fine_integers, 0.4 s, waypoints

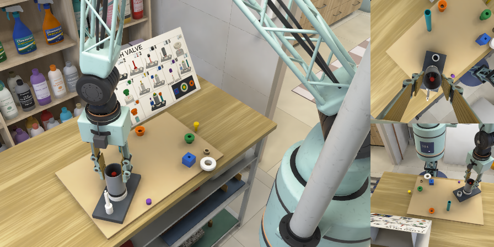R 499 371 138, 0 0 -100, -77 -64 0, 57. Camera -122 676 946, 53 -52 -67, -68 -74 3
49881,37063,13789,-28464,13263,-34,5742

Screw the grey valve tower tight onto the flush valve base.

49882,37060,13589,-22723,21691,-48,5540
